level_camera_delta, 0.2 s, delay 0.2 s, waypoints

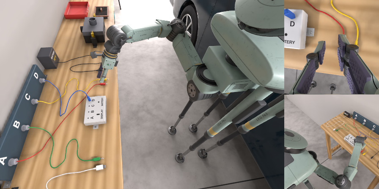R -194 571 513, -40 90 -19, -24 10 97, 24. Base. Camera 1532, 4 81 58, 100 -4 0

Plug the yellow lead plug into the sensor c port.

R492505541516512452500 B500500500
